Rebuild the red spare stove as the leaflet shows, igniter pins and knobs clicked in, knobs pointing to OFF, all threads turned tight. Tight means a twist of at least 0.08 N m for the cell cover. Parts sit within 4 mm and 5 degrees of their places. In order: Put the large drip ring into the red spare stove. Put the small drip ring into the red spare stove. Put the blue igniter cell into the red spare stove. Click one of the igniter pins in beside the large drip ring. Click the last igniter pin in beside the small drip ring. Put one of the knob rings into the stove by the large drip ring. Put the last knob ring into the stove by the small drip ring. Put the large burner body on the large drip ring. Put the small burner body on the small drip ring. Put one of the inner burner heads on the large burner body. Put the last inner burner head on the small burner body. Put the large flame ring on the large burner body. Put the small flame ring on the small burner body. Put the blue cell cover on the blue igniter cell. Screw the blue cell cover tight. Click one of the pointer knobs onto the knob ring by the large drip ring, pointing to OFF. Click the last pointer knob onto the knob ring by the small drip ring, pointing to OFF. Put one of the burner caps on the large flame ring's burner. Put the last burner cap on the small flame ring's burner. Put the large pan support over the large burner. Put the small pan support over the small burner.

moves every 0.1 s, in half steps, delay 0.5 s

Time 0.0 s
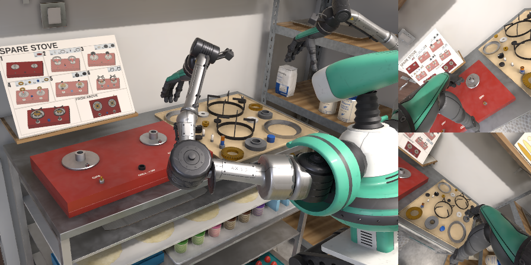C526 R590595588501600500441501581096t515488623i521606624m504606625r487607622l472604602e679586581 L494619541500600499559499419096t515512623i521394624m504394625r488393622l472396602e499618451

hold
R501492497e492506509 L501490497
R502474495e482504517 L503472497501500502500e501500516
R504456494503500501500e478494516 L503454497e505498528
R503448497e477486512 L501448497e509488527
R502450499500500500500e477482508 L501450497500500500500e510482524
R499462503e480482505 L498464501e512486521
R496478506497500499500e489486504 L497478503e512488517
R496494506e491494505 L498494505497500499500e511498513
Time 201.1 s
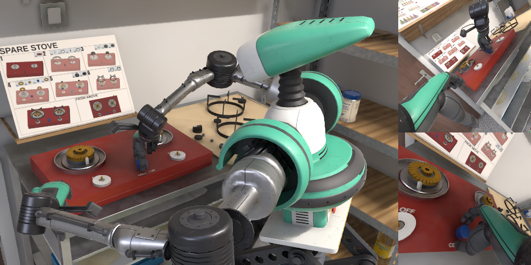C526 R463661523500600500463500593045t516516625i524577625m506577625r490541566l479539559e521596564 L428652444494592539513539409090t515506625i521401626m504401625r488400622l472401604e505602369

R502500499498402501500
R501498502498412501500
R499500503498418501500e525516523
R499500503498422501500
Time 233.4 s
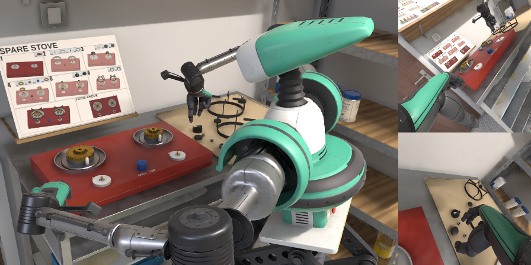C526 R504653600500600499531501595050t515515624i524579626m506580625r490541566l479539560e575581601 L428652444494592539513539409090t515506625i521401626m504401625r488400622l472401604e505602369

R552502598503490501500
R552500598502488499500
R552500598502488499500
R551500599503488501500
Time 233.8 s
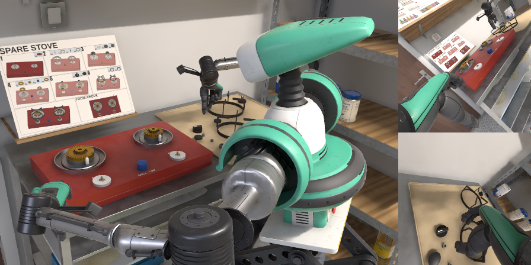C526 R516654622500600499522501597050t515515624i524579626m506580625r490541566l479539560e595596606 L428652444494592538513539409090t515506625i521401626m504401625r488400622l472401604e505602369

R551500599503488501500
R552500598502490499500
R552500596502490499500
R550500597503488501500
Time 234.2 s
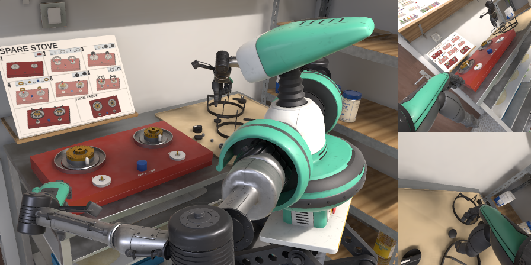C526 R527654643500600499514501599050t515515624i524579626m506580625r490541566l479539560e608606604 L428652444494592539513539409090t515506625i521401626m504401625r488400622l472401604e505602369

R548502598503488501500
R548504598503488501500
R548508598503488501500
R547518594501488502500
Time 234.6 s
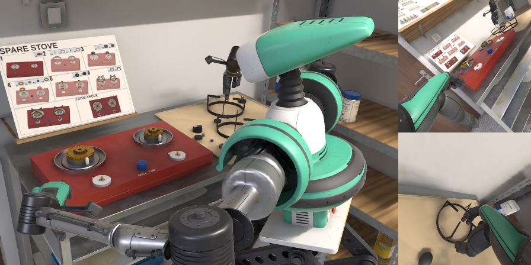C526 R538655664501600499505501600050t515515624i524579626m506580625r490541566l479539560e614609602 L428652444494592539513539409090t515506625i521401626m504401625r488400622l472401604e505602369

R541530583501490502500
R531540566503492501500
R519542544504494501500
R508538523504496501500
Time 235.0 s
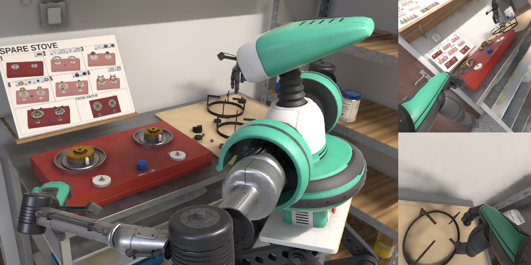C526 R549656686501600499495501600050t515515624i524579626m506580625r490541566l479539560e613609602 L428652444494592539513539409090t515506625i521401626m504401625r488400622l472401604e505602369

R499530509
hold
R498502501
hold
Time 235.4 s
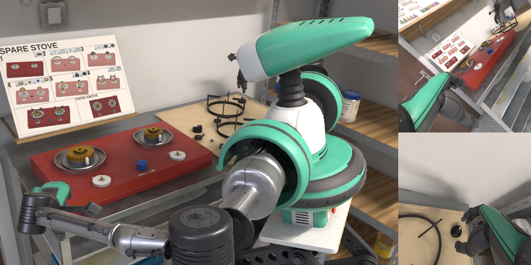C526 R559662703501600498487502599050t515515624i524579626m506580625r490541566l479539560e603606605 L428652444494592538513539409090t515506625i521401626m504401625r488400622l472401604e505602369

hold
hold
hold
R496500501
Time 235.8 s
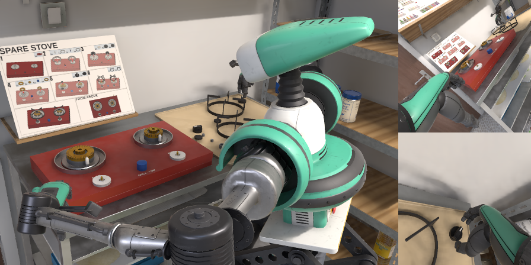C526 R560669706500600500485500599050t515515624i524579626m506580625r490541566l479539560e599607606 L428652444494592538513539409090t515506625i521401626m504401625r488400622l472401604e505602369

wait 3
R504510499
R506520498499498503500
R504526499
R502528499
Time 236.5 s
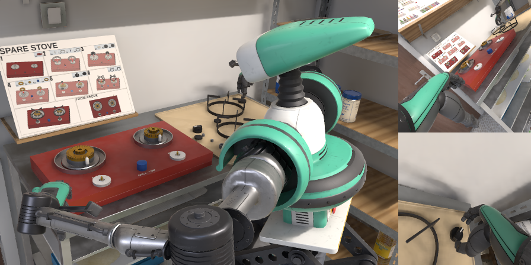C526 R560669706500600500485500599050t515515624i524579626m506580625r490541566l479539560e598607606 L428652444494592538513539409090t515506625i521401626m504401625r488400622l472401604e505602369

R500524500
R500518500
R500510500
hold
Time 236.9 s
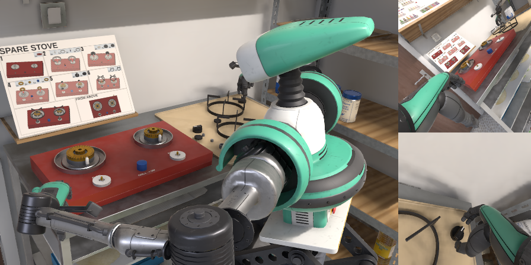C526 R560671706500600500485500599050t515515624i524579626m506580625r490541566l479539560e599608606 L428652444494592538513539409090t515506625i521401626m504401625r488400622l472401604e505602369

hold
Rt500503501i500497500m500497500
Rt500505501i500495500m500495500
Rt500505500i500494500m500495500
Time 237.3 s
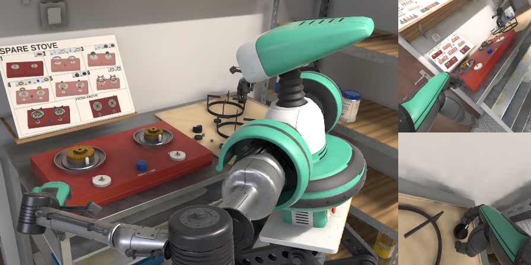C526 R560676706499600500484500599050t515515624i524579626m506580625r490541566l479539560e597610606 L428652444494592538513539409090t515506625i521401626m504401625r488400622l472401604e505602369

Rt500505500i500494500m500495500
Rt500505500i500494500m500495500
Rt500504500i500494500m500495500
Rt500500499i500498500m500495500
Rt500506499i499496499m500498499
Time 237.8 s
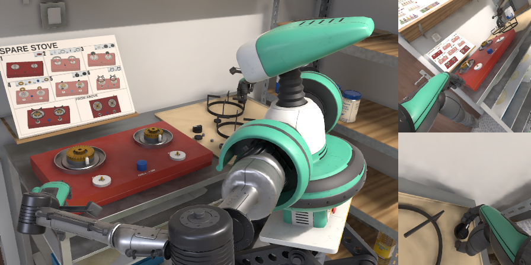C526 R560677706499600500484500599045t515517625i524576626m506577625r490541566l479539560e597610606 L428652444494592538513539409090t515506625i521401626m504401625r488400622l472401604e505602369

Rt501514497i499494498m500496498r500500498l500500498
Rt502522495i499491497m500493497r500500497l501500497
R500496500t502522494i499490497m500492497
R500486500i499489497m500491497r500500497l501501497
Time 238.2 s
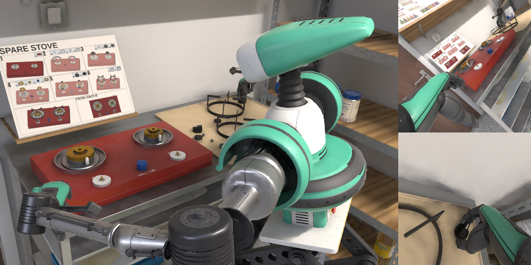C526 R560677706499600500484500599035t515521625i524570626m506572626r490541566l479539560e597610606 L428652444494592538513539409090t515506625i521401626m504401625r488400622l472401604e505602369

R500472500t502520495r500500497
R500464500l500500498
R502466499t503519495r500500497l500500498
R502480499
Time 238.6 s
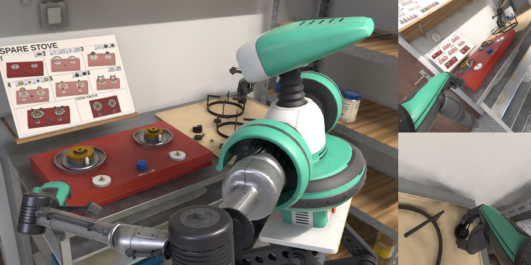C526 R560677706499600500484500599032t515523624i524569625m506570625r490541564l479539558e597610606 L428652444494592538513539409090t515506625i521401626m504401625r488400622l472401604e505602369

R500492500r500501497l500501498
hold
hold
R497478492500498500500r499501498l500501498
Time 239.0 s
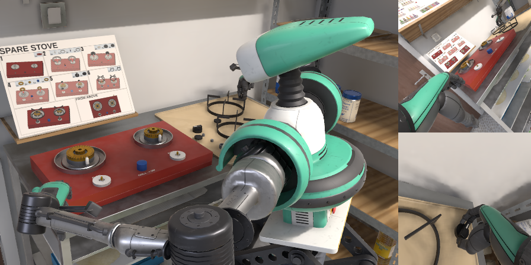C526 R560672706499600500484500599031t514524624i524569625m506570625r490541561l479540555e599608606 L428652444494592538513539409090t515506625i521401626m504401625r488400622l472401604e505602369

R492456482500496500500
R479448463500494500500
R465450442500492500500
R455460424500492500500
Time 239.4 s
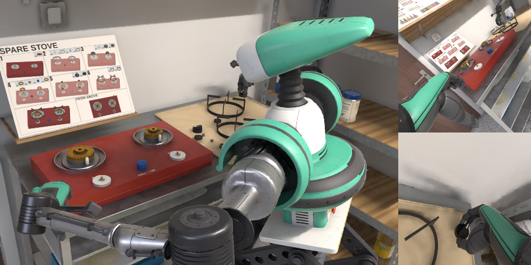C526 R560669706499600500484500599031t515523624i524569625m506570625r490541558l479541553e599608606 L428652444494592538513539409090t515506625i521401626m504401625r488400622l472401604e505602369

R450470414500492500500
R446480409498490501500
R443488407497490499500
R443492407497492499500
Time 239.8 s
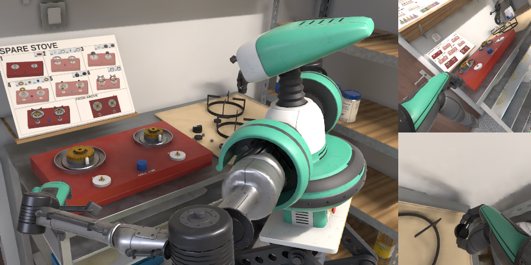C526 R558662702499600500482500598031t515523624i524569625m506570625r490542556l478542551e605607605 L428652444494592538513539409090t515506625i521401626m504401625r488400622l472401604e505602369

R443494407498490501500
R444494405498490501500
R442494405498490501500e497504499
R442494405497490499500e491502503
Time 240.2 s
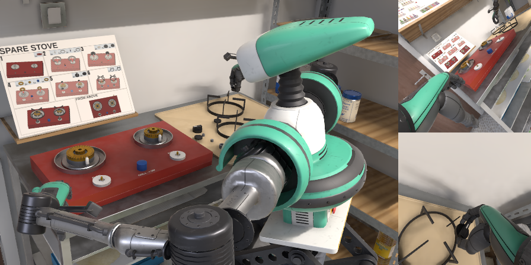C526 R547655684499600501475499597031t515523624i524569625m506570625r490542556l478542551e616610601 L428652444494592538513539409090t515506625i521401626m504401625r488400622l472401604e505602369

R442494405497490499500
R442492405498492501500
R442494405498492501500
R443494407498490501500
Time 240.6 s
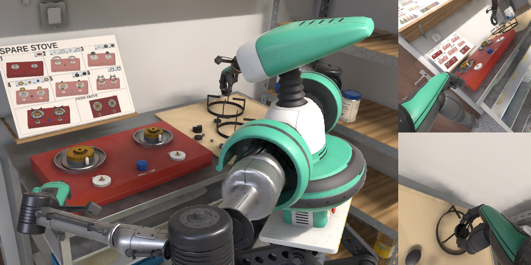C526 R535653664499600501469499595031t515523624i524569625m506570625r490542556l478542551e619610600 L428652444494592538513539409090t515506625i521401626m504401625r488400622l472401604e505602369

R443494407497490499500t504520495i498488497r500501500e463478515
R443492407498490501500e455472517
R443492407498490501500e448470515
R445494407500490500500e441468514 Le501500502
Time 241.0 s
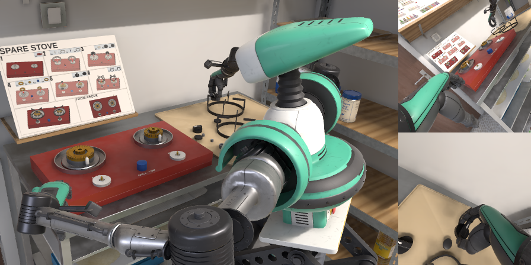C526 R523651644499600501463499593031t515523624i524569625m506570625r490542556l478542551e616610601 L428652444494592538513539409090t515506625i521401626m504401625r488400622l472401604e505602369

R445492407500492500500
R443490407498492501500
R442492405498490501500
R445492407500490500500
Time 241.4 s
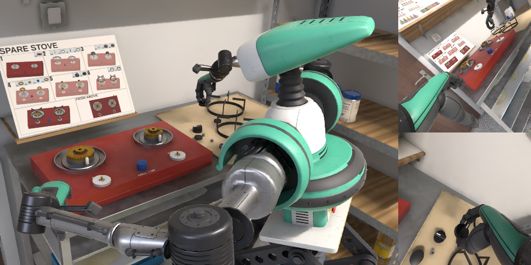C526 R510650623498600501456499590031t516523624i524569625m506570625r490543556l478542551e608606604 L428652444494592539513539409090t515506625i521401626m504401625r488400622l472401604e505602369

R445492407498490501500e414464489
R443492407498490501500e412466483
R445490407500492500500t501520495e413470479
R445492407500492500500e410476471
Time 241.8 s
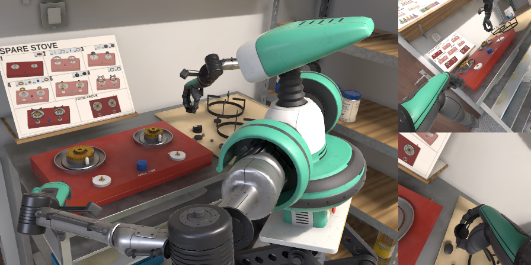C526 R498648603498600500451499587031t516523624i524569625m506570625r490543556l478542551e594599606 L428652444494592538513539409090t515506625i521401626m504401625r488400622l472401604e505602369

R445490407498490501500e414478466
R445492407498490501500e416480459
R445490407499492503500e418480452
R446492409501492502500
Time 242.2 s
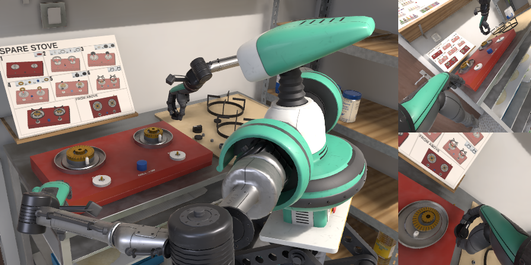C526 R486646582498600500444499583031t516523624i524569625m506570625r490543556l478542551e575591604 L428652444494592538513539409090t515506625i521401626m504401625r488400622l472401604e505601369

R446490409501490502500
R445492407498490501500
R445492407498490501500e436494435
R446492409499490503500e439492428
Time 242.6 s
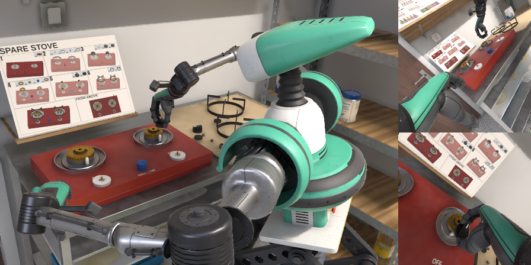C526 R473645562498600500439499579031t515523624i524569625m506570625r490543556l478542551e555586596 L428652444494592538513539409090t515506625i521401626m504401625r488400622l472401604e505601369

R445492407501492502500e443500424
R447496406500492500500e446506421
R446500409499490503500e454510421
R446510411499490503500e457528424
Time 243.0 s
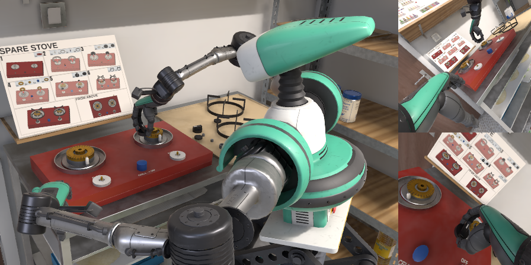C526 R461643542498600500434499575031t515523624i524569625m506570625r490543556l478542551e538585584 L428652444494592538513539409090t515506625i521401626m504401625r488400622l472401604e505601369

R451522417501492502500e455556424
R462538437501492502500e467570448
R474550460499494503500e479570469
R488548483e487560487
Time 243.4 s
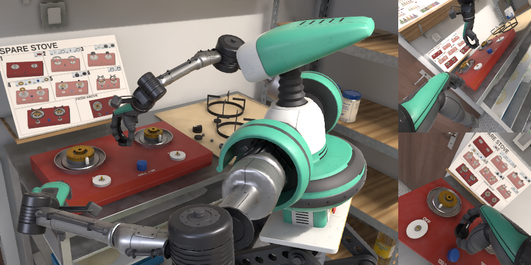C526 R449642521499600500429499571031t515523624i524569625m506570625r490543556l478542551e525584567 L428652444494592538513539409090t515506625i521401626m504401625r488400622l472401604e505602369

R497538497e496544501
R499520503e499526504
hold
hold
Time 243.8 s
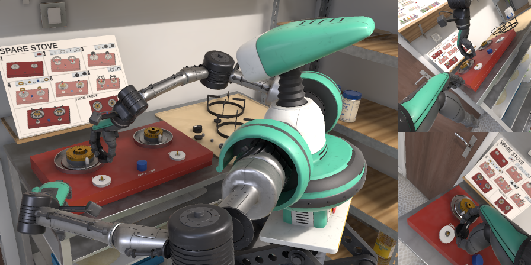C526 R439646503498600500424499565031t515523624i524569625m506570625r490543556l478542551e516594551 L428652444494592538513539409090t515506625i521401626m504401625r488400622l472401604e505601369

hold
R501504504
R502506506499500498500
R503508503
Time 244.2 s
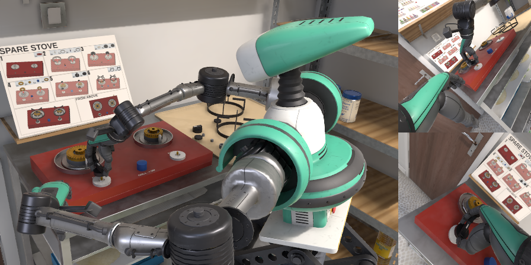C526 R437654501497600499424499565031t515523624i524569625m506570625r490543556l478542551e515604549 L428652444494592538513539409090t515506625i521401626m504401625r488400622l472401604e505601369

R503508501
R500506500
R500506500
R500508500
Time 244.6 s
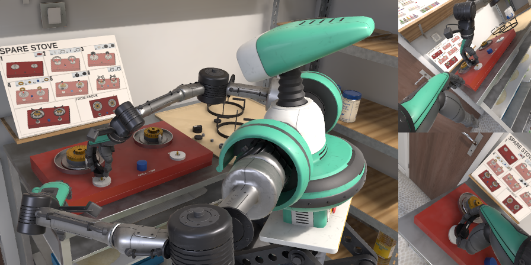C526 R437655501497600499424498565031t515523624i524569625m506570625r490543556l478542551e515605549 L428652444494592538513539409090t515506625i521401626m504401625r488400622l472401604e505602369

R500510500
R500510500
R502508499
R502504499
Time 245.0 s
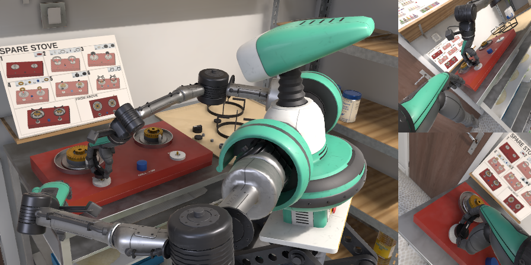C526 R437657501498600499424499565031t515523624i524569625m506570625r490543556l478542551e515605550 L428652444494592538513539409090t515506625i521401626m504401625r488400622l472401604e505602369

hold
hold
Rt502515497i499491498m500494498
Rt501505499i500497499m500498499
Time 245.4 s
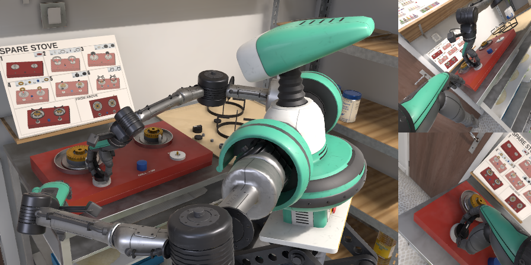C526 R437659501498600499424499565031t515523624i524569625m506570625r490543556l478542551e515607550 L428652444494592538513539409090t515506625i521401626m504401625r488400622l472401604e505602369

Rt500499500i500501500m500501500
Rt500499500i500501500m500501500
Rt500499500i500502500m500502500
Rt500498500i500502500m500502500
Rt500495500i500506500m500505500r500499501l500499501
Rt500494500i499507500m500506500r500499502
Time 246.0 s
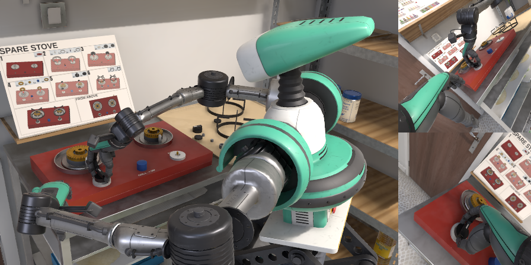C526 R437660501498600499424499565032t515523624i524569625m506570625r490543556l478542551e515607550 L428652444494592538513539409090t515506625i521401626m504401625r488400622l472401604e505602369

Rt500495500r500498506l500499504
Rm500503500r500499504l500499503
Ri500501500l501499506
Rr500498503l501499504
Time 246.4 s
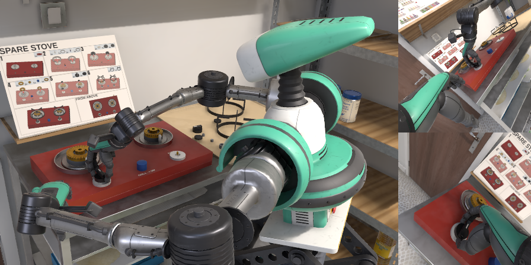C526 R437660501498600499424499565037t515521624i525572625m506573625r490543556l478542551e515607550 L428652444494592538513539409090t515506625i521401626m504401625r488400622l472401604e505602369

Rr500498503l501499504
R500494500r500499503l500500502
R500490500501500497500
R499488498r500501501
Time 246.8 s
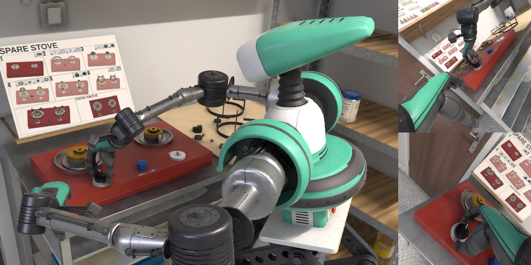C526 R437659501498600499424499565049t515515624i524579625m506579625r490541561l478540554e515607550 L428652444494592538513539409090t515506625i521401626m504401625r488400622l472401604e505602369

R499488498501494497500r500501501
R500492500502472499500r500501501
R500496500500448500500
R501498502500432500500r500500501e518498559
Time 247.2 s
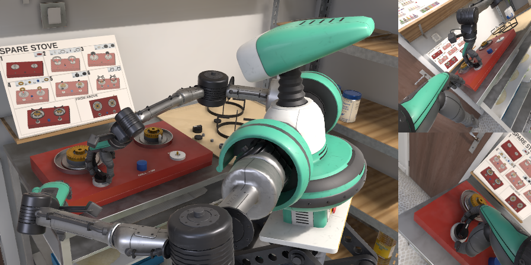C526 R437659501498600499424499565050t515514624i524579625m506579625r490539564l479539559e515607550 L428652444494592538513539409090t515506625i521401626m504401625r488400622l472401604e505602369

R501498502500426500500
R500498500500424500500
R500500500498424501500t500503500i500497500m500498500
R500498500499424503500t500509500i500492500m500492500e517514538
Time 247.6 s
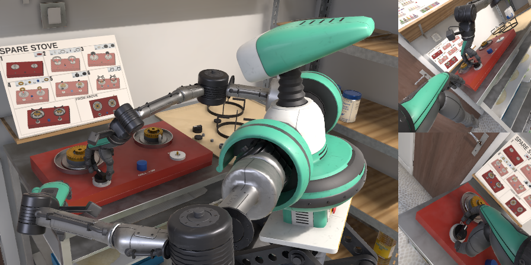C526 R437657501500600500418500557050t515514624i524579625m506579625r490540565l478539559e515606551 L428652444494592539513539409090t515506625i521401626m504401625r488400622l472401604e505602369

R500498500499424503500t500501500i500499500m500498500
R501498502498428501500t500507499i500497499m500497499r500500499
R500500500498438501500t500501500i500498500m500498500r500501500
R498500501498462501500t500504500i500496500m500496500
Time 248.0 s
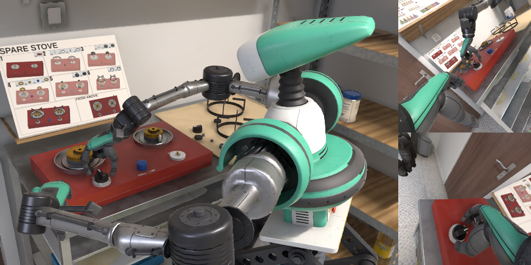C526 R437657501501600501400501507050t515514624i524579625m506579625r490540566l478539559e519607563 L428652444494592538513539409090t515506625i521401626m504401625r488400622l472401604e505601369

R500500500t500503501i500496501m500496501
R502498499500498500500t500504500i500496500m500496500
Rt500506499r500500499
Rt500502500i500497500m500498500r500499500
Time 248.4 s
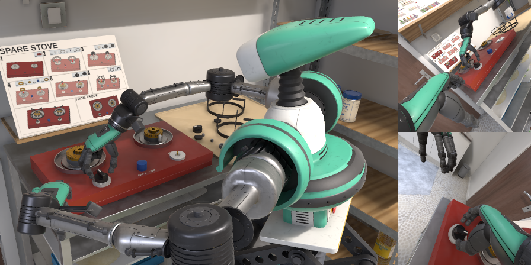C526 R437657501500600500412500453041t515519624i524575625m506575625r490540566l478539559e522611569 L428652444494592538513539409090t515506625i521401626m504401625r488400622l472401604e505601369

R500500500t500504500i500495500m500496500
Ri500495500m500496500
Rt500504500i500494500m500495500
Rt500504500i500495500m500496500
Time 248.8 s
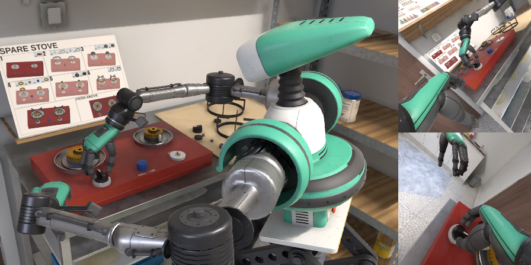C526 R437657501500600500421500438031t515524625i524570626m506570625r490541566l478539559e522613568 L428652444494592538513539409090t515506625i521401626m504401625r488400622l472401604e505601369

Rt500504500i500495500m500495500
Rt500504500i500494500m500495500
Rt499504500i500495500m500495500
Rt499502500i500494500m500495500
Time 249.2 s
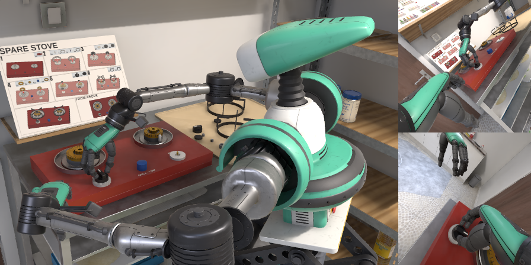C526 R437657501500600500421500438022t515528624i524564625m506566625r490540566l478539559e522613568 L428652444494592538513539409090t515506625i521401626m504401625r488400622l472401604e505601369

Rt500502499i499498499m500499499
Rt501511497i498495498m500496498r500501498l501500499
Rt502520493i498491496m499493496r500500497l501500497
Rt503524491i498489495m499490495r500500497
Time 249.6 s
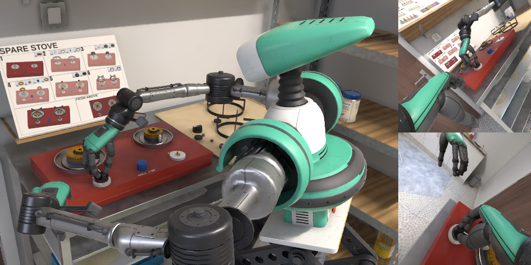C526 R437657501500600500421500438011t516533624i524558626m506560625r490540566l478539559e522613568 L428652444494592538513539409090t515506625i521401626m504401625r488400622l472401604e505601369

Ri498488495r500500497l501500497
R500500500500498500500m499489495r500500497
Rr500500497l500500498
R500498500500498500500r500500497l500500498
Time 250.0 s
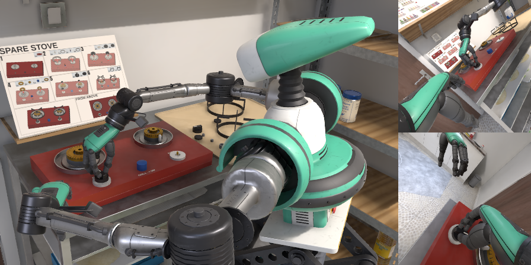C526 R437657501500600500421500438009t515533624i524556626m507558625r490540566l479539559e522613568 L428652444494592538513539409090t515506625i521401626m504401625r488400622l472401604e505601369

hold
Rm500490495r500501497l500501498
hold
hold
